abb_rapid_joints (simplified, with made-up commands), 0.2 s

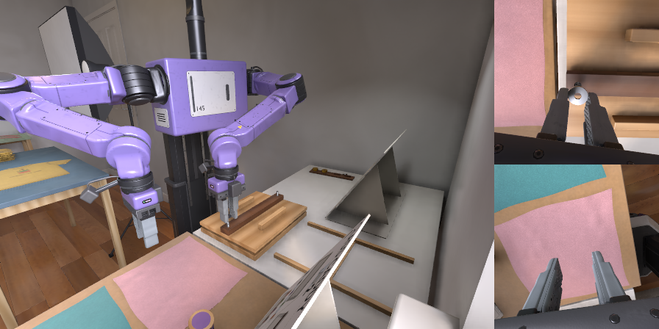R joints 111 92 47 126 -80 -86 -29, 358 -371 912, 0 0 -100, -100 0 0, 40. L joints 86 -11 67 79 -66 -79 112, 374 -146 878, 0 0 -100, 2 100 0, 23. Torso joints 831. Base. Camera 873 -507 1239, -71 63 -32, 67 74 -3
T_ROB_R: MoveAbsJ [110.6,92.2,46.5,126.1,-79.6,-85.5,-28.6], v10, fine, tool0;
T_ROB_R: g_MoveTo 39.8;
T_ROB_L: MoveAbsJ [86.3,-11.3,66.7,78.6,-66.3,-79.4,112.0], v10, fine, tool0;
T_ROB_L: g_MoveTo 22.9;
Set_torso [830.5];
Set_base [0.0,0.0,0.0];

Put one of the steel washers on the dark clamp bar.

T_ROB_L: MoveAbsJ [85.8,-11.4,66.1,78.1,-66.9,-78.6,111.6], v30, fine, tool0;
T_ROB_L: g_MoveTo 0.5;
